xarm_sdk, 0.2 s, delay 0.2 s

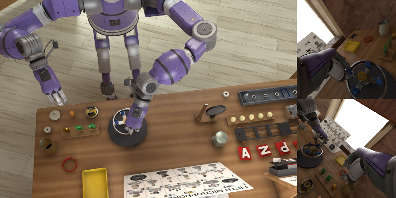R 471 -245 243, 20 7 -98, 92 33 21, 22, tips 15 28 124, 24 65 125, 6 65 125, -10 40 66. L 582 10 119, 2 -5 -100, -87 50 -4, 4, tips 15 -35 124, 24 -56 126, 6 -53 125, -10 -43 56. Base. Camera 988 -13 1147, -45 10 -89, 16 99 3
right.set_servo_cartesian([470.9, -245.3, 242.8, 167.7, -0.1, 109.5])
right.set_gripper_position(194)
right.move_thumb(15.3, 28.5, 123.9)
right.move_index(23.9, 65.4, 125.3)
right.move_middle(6.2, 65.4, 125.1)
right.move_ring(-10.0, 40.2, 65.6)
left.set_servo_cartesian([581.8, 10.1, 118.7, -177.7, -1.9, -119.9])
left.set_gripper_position(37)
left.move_thumb(14.7, -35.3, 123.8)
left.move_index(23.9, -56.3, 125.8)
left.move_middle(6.4, -52.6, 124.7)
left.move_ring(-9.8, -42.9, 55.7)
base.move(0.0, 0.0, 0.0)

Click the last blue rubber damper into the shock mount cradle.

right.set_gripper_position(193)
right.move_thumb(15.4, 28.6, 123.9)
right.move_index(23.7, 66.0, 125.3)
right.move_middle(6.2, 66.1, 125.2)
right.move_ring(-10.1, 40.4, 65.4)
left.set_servo_cartesian([581.9, 10.2, 108.0, -177.7, -1.9, -119.9])
left.set_gripper_position(0)
left.move_thumb(16.7, -45.0, 120.7)
left.move_index(21.5, -46.3, 122.0)
left.move_middle(6.6, -51.2, 124.2)
left.move_ring(-9.8, -42.9, 55.6)
